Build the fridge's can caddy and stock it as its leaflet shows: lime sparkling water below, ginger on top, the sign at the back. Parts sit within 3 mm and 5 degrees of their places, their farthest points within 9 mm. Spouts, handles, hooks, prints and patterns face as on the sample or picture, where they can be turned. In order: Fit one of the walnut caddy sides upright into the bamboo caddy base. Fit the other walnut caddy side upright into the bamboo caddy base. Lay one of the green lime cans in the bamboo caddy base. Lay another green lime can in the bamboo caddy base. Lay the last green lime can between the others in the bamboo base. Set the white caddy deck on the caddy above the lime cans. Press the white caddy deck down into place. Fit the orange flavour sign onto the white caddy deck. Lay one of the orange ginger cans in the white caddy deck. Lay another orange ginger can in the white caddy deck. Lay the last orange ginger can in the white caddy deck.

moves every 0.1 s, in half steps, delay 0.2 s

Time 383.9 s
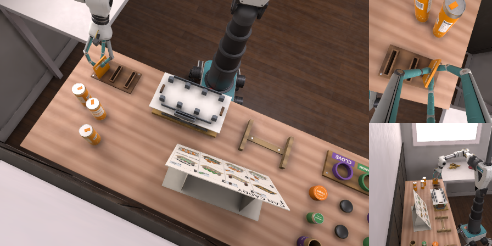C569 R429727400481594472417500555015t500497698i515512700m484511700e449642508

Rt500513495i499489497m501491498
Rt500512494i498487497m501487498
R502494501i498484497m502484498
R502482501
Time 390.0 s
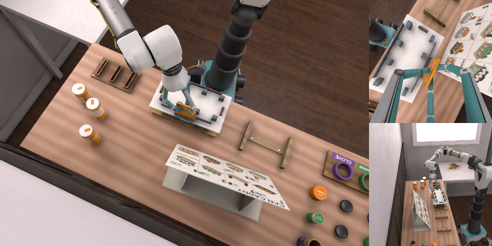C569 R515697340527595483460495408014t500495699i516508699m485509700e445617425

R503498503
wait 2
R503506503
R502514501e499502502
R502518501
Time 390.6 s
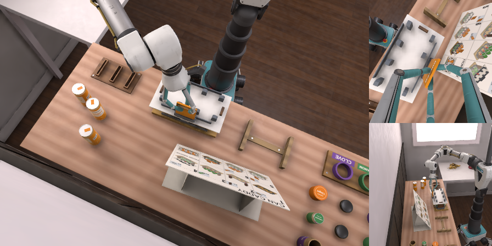C569 R515698340527595483460495408014t500495699i516508699m485509700e445617425

R502518501
hold
hold
hold
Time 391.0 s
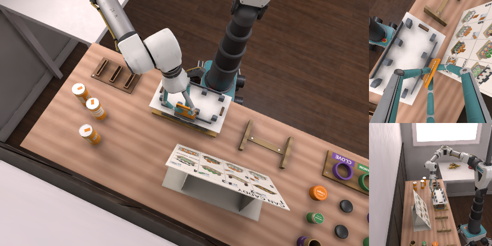C569 R515701340527595483460495408014t500495699i516508699m485509700e445618424

R502498501
hold
Rt500503499i499501500m500500499
R502496501t500501500i500501500m500500499
R502492501t500499500i501500500m499500500
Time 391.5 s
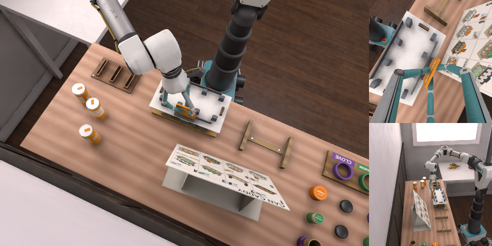C569 R515701340527595483460495408015t500495699i516509699m485509700e445618424

R502478501t500499500
R502464501t500498500i502499500m498500501
R500450502t500498500i503500500m497500500
R495446503500504500500t500493500i506503500m495502500
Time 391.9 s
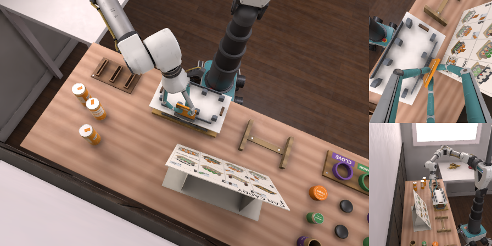C569 R515699340527595483460495408018t500493699i517509699m484510700e445617425

R479454505501510498500t500483500i509506500m491505500
R463468507505520495500t500480500i513508500m488507500
R451484508508528490500t500480500i514509500m486508499
R451494508507534488500t500483500i515509500m486508499
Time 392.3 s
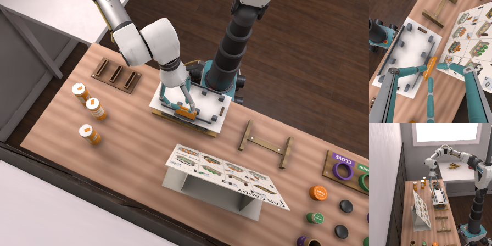C569 R512691341527595482455496411045t500475699i527515699m474515700e444615428

R455502509509538487500t500487500i511507500m490506500e484508543
R459504510509542487500i505503500m495503500
R463506509509542487500i499500500m500500501
R464506511509544487500i497499500m502499500
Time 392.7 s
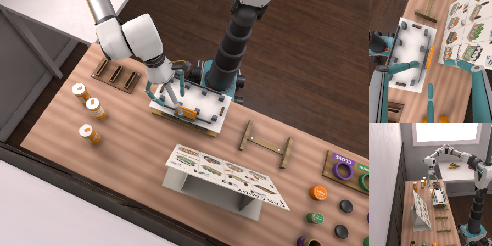C569 R503691342530593481437505423079t500457699i542524699m460523699e442617435

R464508513509544487500i497498500
R466508513509544485500
R468508512509544485500
R468508512509544485500
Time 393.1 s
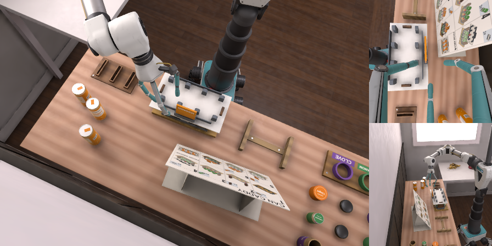C569 R497693343533592478420515442076t500456699i539522699m462522700e440619442

R468506512511544487500i499500500
R468506514511542487500
R470506514509542485500
R470506514509544485500
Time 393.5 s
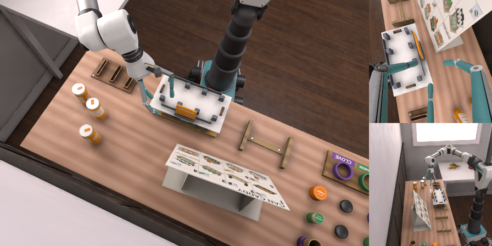C569 R491694345534590475409525467076t500456699i538522699m462522700e438622448

R471506516509544485500
R473506515511544487500
R475506515509544487500
R475506515509544487500
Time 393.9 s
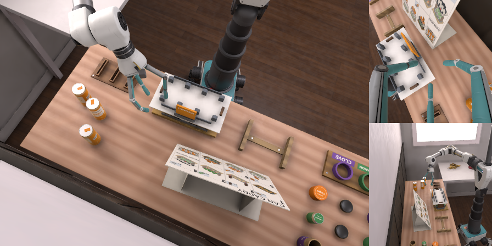C569 R485696347535589470407535496076t500456699i538522699m462522700e437624454

R475506515509542485500
R475506515511542485500
R476506512511544485500
R476504512509544487500
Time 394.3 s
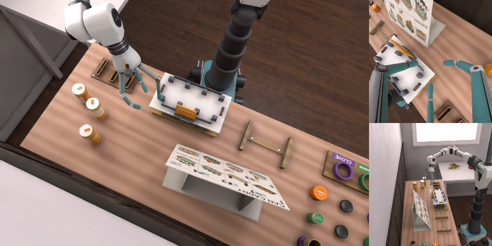C569 R480697349534588467411542519076t500456699i538522699m462522700e437626460

R479504514509544487500
R479504514509544487500
R479504514509544485500
R480504511509544485500
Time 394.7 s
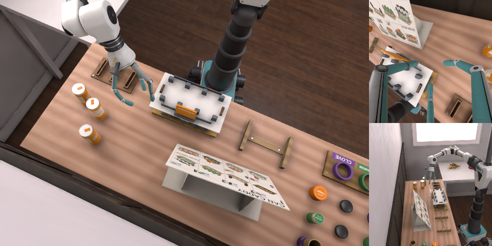C569 R476698351532587463424547544076t500456699i538522699m462522700e437627465

R480502511511544485500
R482502511511542487500
R480504511511542487500
R482504511509542487500
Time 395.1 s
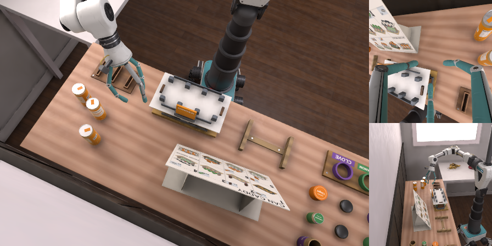C569 R471699352530587460443550565076t500456699i538522699m462522700e437628469

R482502511509544485500
R484500508509544485500
R483500506509544485500
R483502506509544487500
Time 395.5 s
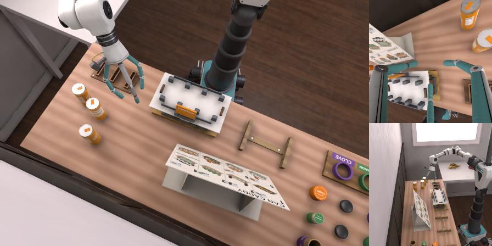C569 R468700354526587458467550580076t500456699i538522699m462522700e437629472

R483502506511544487500
R483502506511544487500
R483500506511544485500
R483500504509544487500
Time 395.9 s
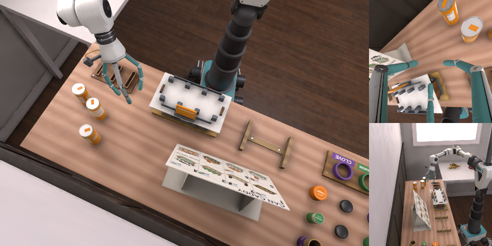C569 R464701354522587456493546589076t500456699i538522699m462522700e437629474

R484500504509544487500
R484500502509542487500
R484500500509542485500
R482498501509544485500
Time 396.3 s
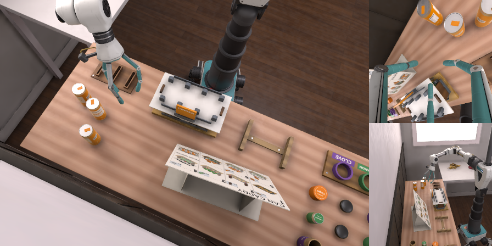C569 R460702355518588456521540589076t500456699i538522699m462522700e437629475

R484498500511544485500
R484498500511544487500
R483500498511544487500
R481500499509544487500
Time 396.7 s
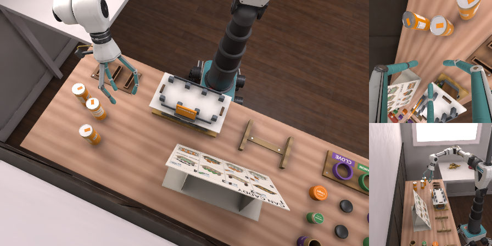C569 R456702354515589457547532582076t500456699i538522699m462522700e437629474

R481498499509544485500
R481498499509542485500
R481498497509542487500
R480498495511544487500
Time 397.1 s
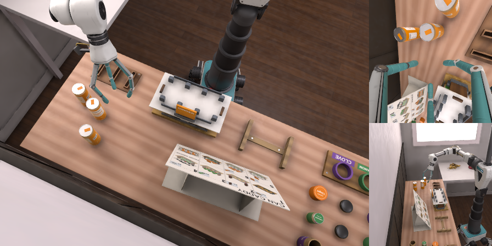C569 R452703354511591459570522568076t500456699i538522699m462522700e437628472

R478498493511544487500
R478498495511544485500
R474498494509544485500
R470500495509542487500
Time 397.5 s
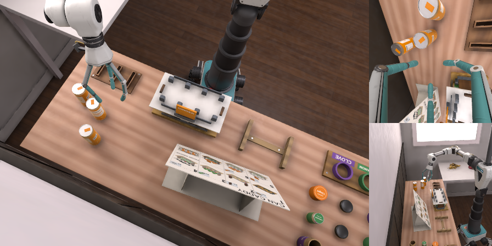C569 R448703353509592462587512549076t500456699i538522699m462522700e437628469

R464500495509540487500
R458502496508536490500
R456502499504526493500
R461504502503516495500
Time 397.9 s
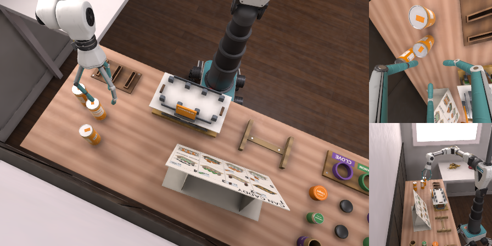C569 R440704352507594466597501524076t500456699i538522699m462522700e437628466

R474500502501508498500
hold
hold
hold
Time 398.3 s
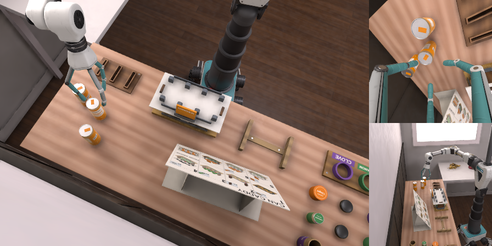C569 R436704352507594467598499519076t500456699i538522699m462522700e437628465

Rt500485500i489493500m511494500
hold
Rt500490500i489494500m511494500
Ri489494500m510494500
Ri490494500m510494500
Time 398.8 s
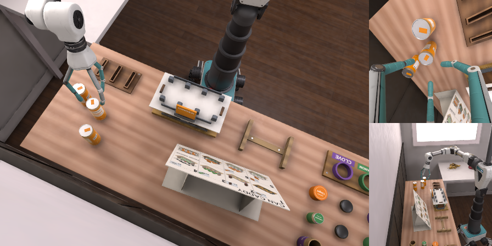C569 R435704352507594467598500519070t500443699i529516700m471517700e437628465

Ri493496500
hold
hold
hold
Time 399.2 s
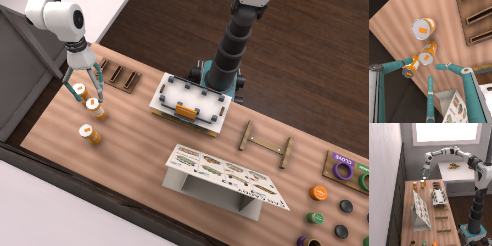C569 R435704352507594467598500519053t500442699i517510700m482510700e437628465

R502516501
R502536501500502502500
R502562501
R502578501
R502586501500502500500
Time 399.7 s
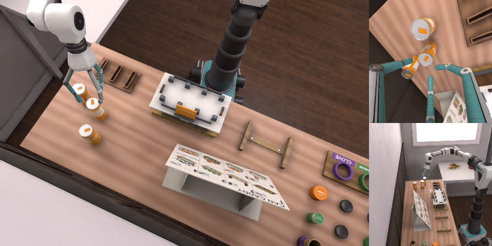C569 R435708352506594467598500519053t500442699i517510700m482510700e437628464

R502586501
R502570501
R503554503
R503530503
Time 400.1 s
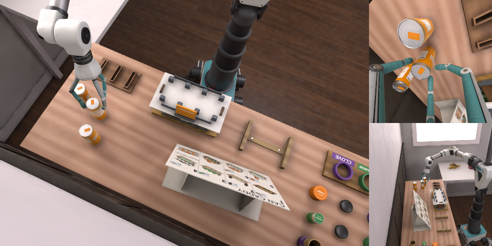C569 R435723352506594467598500518053t500442699i517510700m482510700e437631462

hold
hold
hold
hold
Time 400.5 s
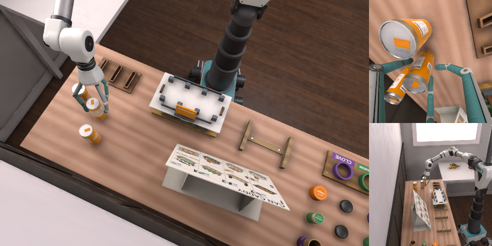C569 R435729352506594467598500518053t500442699i517510700m482510700e437631461

hold
R504494501
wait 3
Rt500507500i495497501m505497501
Ri490494497m510494497
Ri490494497m510494497
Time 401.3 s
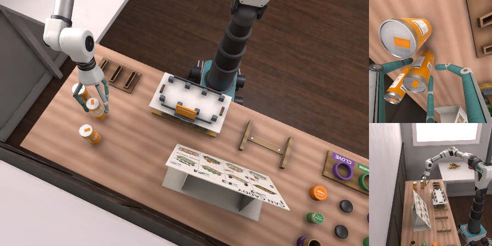C569 R435729352506594467598500518050t500444699i516509700m483510700e437631461

Rt500502500i490494496m510494496
Rt500502500i490494496m509494496
Rt500504500m509494496
Rt500506501i496495498m505495498
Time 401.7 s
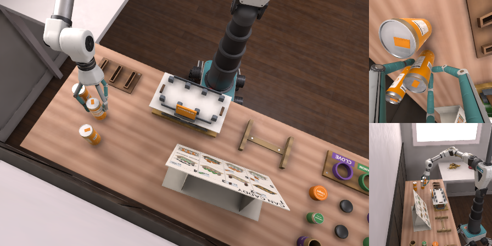C569 R435729352506594467598500518033t500446699i505504697m494504697e437631461

Rt500509500i498495498m504495498
Rt500511500m503495498
hold
hold
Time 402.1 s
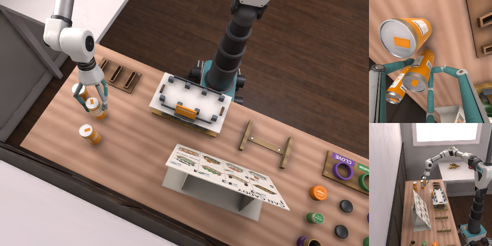C569 R435729352506594467598500518032t500447700i506504696m494504697e437631461

R502480501
R504462501
R506436500498496500500
R513420503499490502500
R536412503500480506500
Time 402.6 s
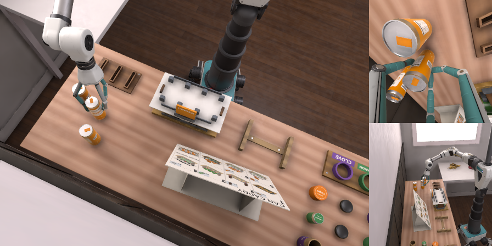C569 R435726352506594467598500518032t500447700i506504696m494504697e437631462

R563414503501470510500
R577428503501462514500
R578442505502458516500
R573452504502456516500
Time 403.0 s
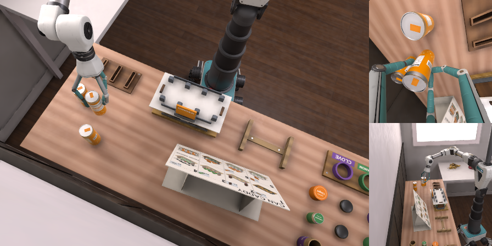C569 R442712352507594467595504530032t500447700i506504696m494504697e437629464

R571456505501454514500
R571458503501454514500
R571456503501456514500
R569456503501456514500
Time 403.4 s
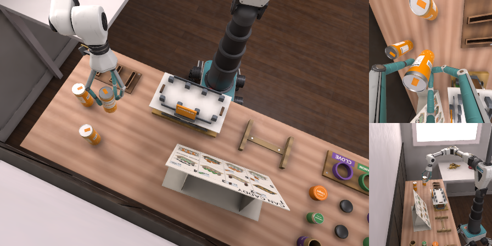C569 R454704353506595470583512554032t500447700i506504696m494504697e437628462

R567456504501456514500
R567458504501456514500
R566456502501456514500
R568456501502456516500
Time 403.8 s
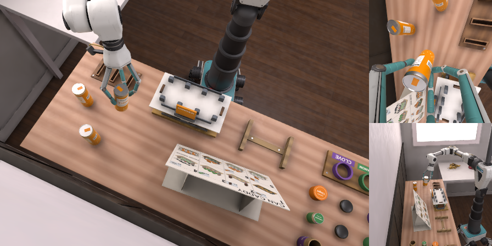C569 R466697353506596472565518574032t500447700i506504696m494504697e437626458

R568456501502456516500
R566456502501456514500
R564456500501456514500
R566456500501454514500e509466463
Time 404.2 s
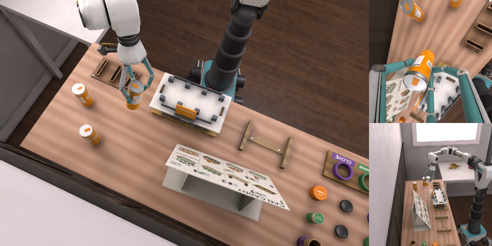C569 R477690353504597475541522589032t500447700i506504696m494504697e438624451

R565456498501454514500
R565454498501456514500
R565456498501456514500
R565456498501456514500
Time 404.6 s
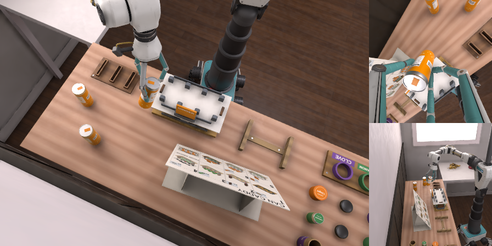C569 R489682353502597477510523597032t500447700i506504696m494504697e439619443

R565456498500456515500
R567454496500456515500
R567454496500456515500
R566454494501456514500
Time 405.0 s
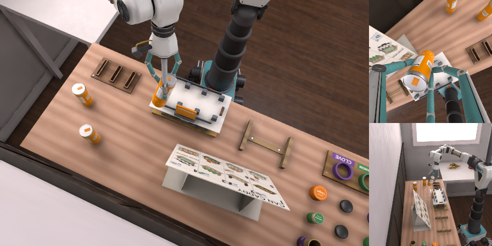C569 R498676352500597478485522596032t500447700i506504696m494504697e442615434

R566456494501456514500e525466452
R566456494501456514500
R569456495501456514500
R571460495500456515500
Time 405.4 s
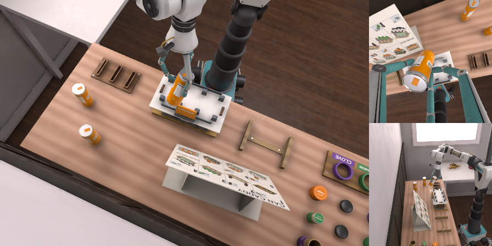C569 R509669351497598478458519589032t500447700i506504696m494504697e447608424

R572464492500456515500
R574474492500456515500
R572490490501456514500
R560518491501456514500
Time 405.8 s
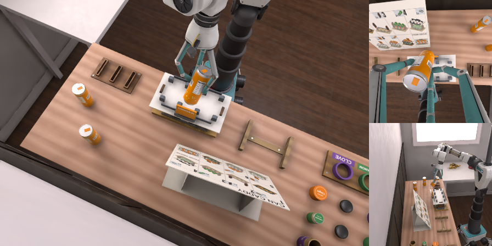C569 R521663349494597478435513575032t500447700i506504696m494504697e454603414

R541546492501456514500
R521574495501456514500e506524482
R507592496501458512500e499534490
R501600498501466510500
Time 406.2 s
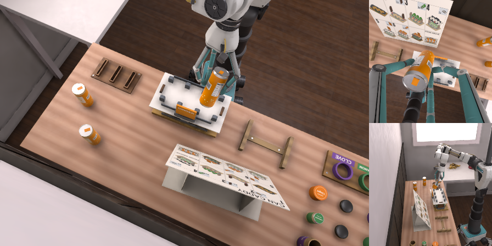C569 R531669347492597477415505552032t500447700i506504696m494504697e459604406

R502596500500476506500
R502578500499486504500
R502556501
R502528501
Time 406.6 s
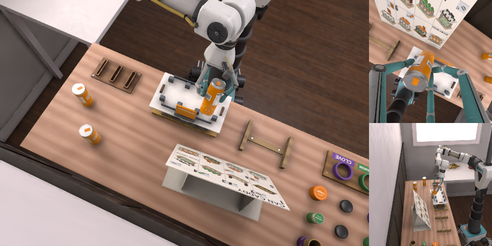C569 R530686346491597476407500537032t500447700i506504696m494504697e459611404

R503510503
hold
hold
hold
